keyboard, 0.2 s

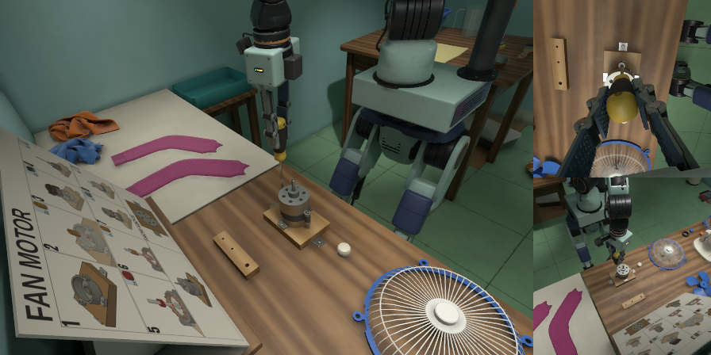R -7 333 558, -1 100 1, 53 0 85, 30. Base. Camera 1338, -6 63 78, 100 10 0

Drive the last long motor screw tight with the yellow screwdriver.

> a1 s1 e26 x10
